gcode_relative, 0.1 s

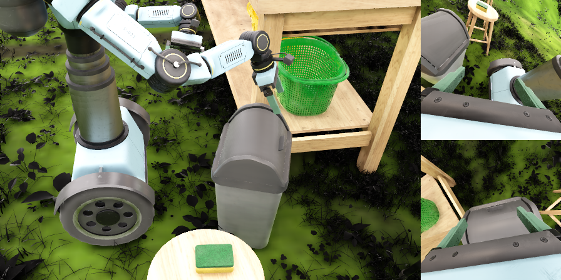R 599 -217 620, 42 -16 -90, -35 -94 0, 110. L 318 58 604, -24 -80 -55, -97 16 19, 110. Camera 222 -1238 1360, 12 75 -65, 99 -15 1

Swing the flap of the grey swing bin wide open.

T1 G91 G1 X0.0 Y0.1 Z-7.9
T2 G91 G1 X0.0 Y0.0 Z-6.9
